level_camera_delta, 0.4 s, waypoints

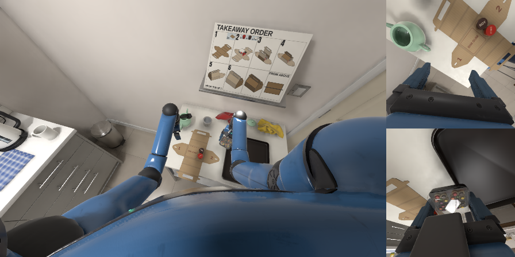R 233 819 388, -18 94 -29, 84 -1 -54, 84. L -98 713 416, 6 100 7, 12 6 -99, 94. Base. Camera 906, 0 85 52, 100 0 0

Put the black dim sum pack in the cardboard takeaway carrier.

R394501482500563501487 L500500500 B500500500
